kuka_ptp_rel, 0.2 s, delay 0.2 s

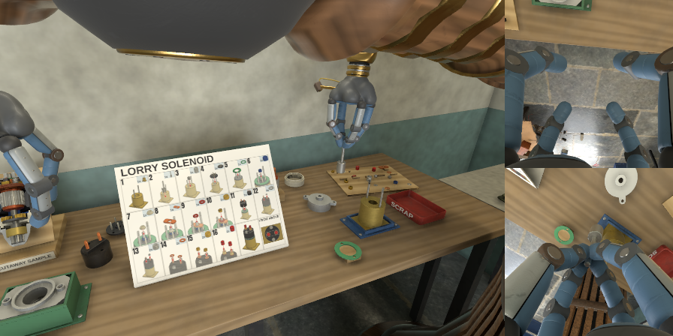R joints 40 94 -91 141 -91 76 57, 418 -29 271, 1 18 -98, -71 -69 -13, 2, tips 0 -9 179, 10 1 179, 0 12 180, -11 0 179. L joints 77 98 -91 79 -81 91 -69, 639 690 338, 0 -1 -100, 32 -95 0, 84, tips 0 54 179, 50 0 179, 0 -49 179, -50 0 179. Torso joints 371. Base. Camera 135 747 569, 57 -70 -43, -78 -62 -3

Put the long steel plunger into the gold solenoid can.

R: PTP_REL {A1 -0.05, A2 -0.02, A3 -0.06, A4 -0.01, A5 -0.07, A6 -0.01, A7 0.05}
R: GRIP(0.0)
